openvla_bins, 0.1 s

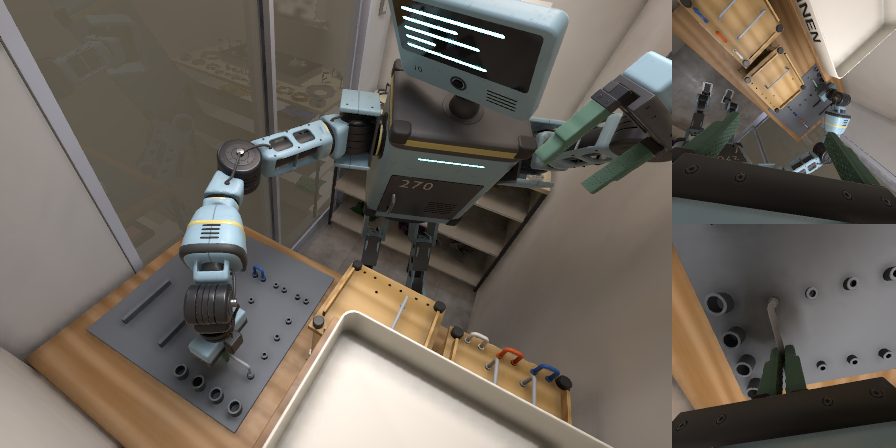R -243 288 699, -10 71 70, 45 -59 67, 6. L 301 -70 397, -52 61 60, -84 -25 -48, 110. Base. Camera 780, 10 -71 -70

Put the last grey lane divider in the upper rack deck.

133 118 120 129 125 125 0 128 128 128 128 128 128 255 128 128 128
